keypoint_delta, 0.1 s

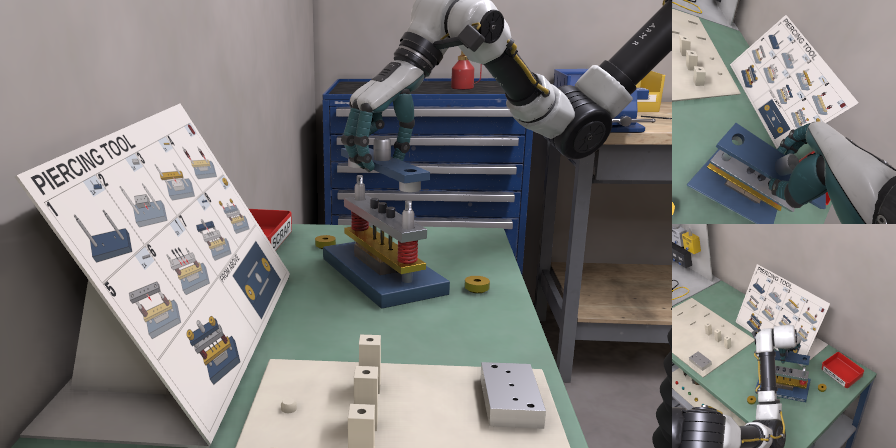R 62 219 957, 0 100 0, -91 0 -41, 34, tips 15 22 124, 24 71 125, 7 71 125, -10 42 56, -22 42 51. Base. Camera 1263, -1 31 95, 100 2 0

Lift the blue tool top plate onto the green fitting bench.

R488507477485500498515500503t504538485i497480494m499480492r500500500l501499500 B500500500
